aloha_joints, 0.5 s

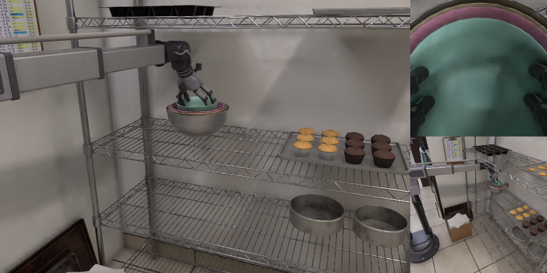R joints -79 216 243 0 -60 90, 260 1040 123, 10 49 -87, 98 -20 0, 104, tips 19 -60 147, 18 60 147, -18 59 147, -18 -59 147. Torso joints 817. Camera 783 -200 448, -35 88 -32, 93 37 -1
[-1.371, 0.216, 0.243, 0.003, -1.050, 1.568, 0.82, 0.019, -0.060, 0.147, 0.018, 0.060, 0.147, -0.018, 0.059, 0.147, -0.018, -0.059, 0.147, 0.817]

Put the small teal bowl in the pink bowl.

[-1.371, 0.216, 0.243, 0.002, -1.053, 1.568, 1.00, 0.020, -0.073, 0.143, 0.018, 0.072, 0.144, -0.018, 0.084, 0.137, -0.018, -0.081, 0.139, 0.786]
